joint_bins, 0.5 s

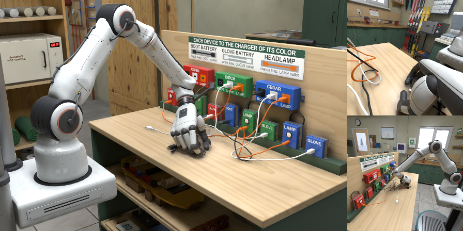R joints -13 37 98 -62 96 157, 567 -61 -2, 23 -38 -89, -84 -54 2, 10, tips 25 44 154, 25 89 157, 9 62 104, -14 57 93, -31 56 84. Torso joints 517. Base. Camera -312 -1111 570, 55 78 -30, 81 -58 -2

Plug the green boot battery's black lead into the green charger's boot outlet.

126 116 128 131 143 114 30 127 125 129 127 132 128 128 128 129 128 128 129 128 128 128 128 128 128 128
